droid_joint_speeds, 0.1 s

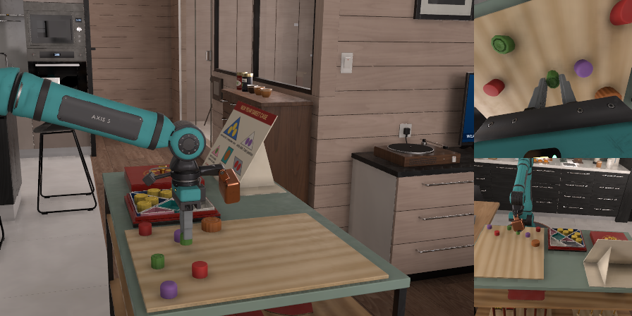R joints -11 4 104 0 72 -1, 672 114 57, 0 0 -100, -20 98 0, 25. Camera 666 -1063 512, 10 97 -23, 99 -10 1

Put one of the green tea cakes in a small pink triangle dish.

[-0.39, 0.07, -0.20, 0.00, 0.13, 0.39, 0.79]
